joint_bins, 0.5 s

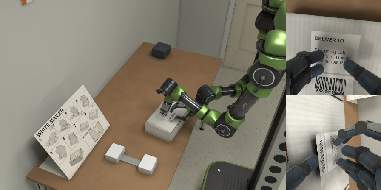R joints -49 -3 109 -11 -89 49, 475 61 893, 86 4 -51, 51 -9 86, 31, tips 0 -28 145, 12 20 146, -12 20 146. L joints -15 10 101 36 -98 100, 527 51 884, 15 4 -99, -18 -98 -7, 27, tips 0 23 146, 12 -21 146, -12 -21 147. Torso joints 646. Base. Camera 213 1308 2063, 26 -73 -63, -94 -34 0

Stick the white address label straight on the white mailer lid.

128 128 128 128 128 128 60 128 131 128 128 128 128 128 128 128 128 121 129 127 133 125 53 128 127 128 128 128 128 128 128 128 128 128 128 128
